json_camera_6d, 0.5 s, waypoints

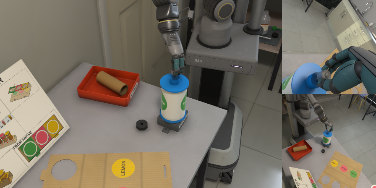R 104 -75 994, 3 75 66, 16 65 -74, 15, tips 13 25 104, 20 51 105, 6 53 106. Base. Camera 831, -3 -75 -66
{"arm": {"position": [0.104, -0.075, 0.994], "rotation": [0.987, -0.126, 0.105, 0.162, 0.650, -0.743], "gripper": 0.015, "thumb": [0.013, 0.025, 0.104], "index": [0.020, 0.051, 0.105], "middle": [0.006, 0.053, 0.106]}, "base": [0.000, 0.000, 0.000]}

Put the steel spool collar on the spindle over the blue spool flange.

{"arm": {"position": [0.105, -0.063, 1.003], "rotation": [0.987, -0.126, 0.104, 0.161, 0.649, -0.743], "gripper": 0.000, "thumb": [0.014, 0.042, 0.098], "index": [0.019, 0.044, 0.102], "middle": [0.005, 0.042, 0.101]}, "base": [0.000, 0.000, 0.000]}
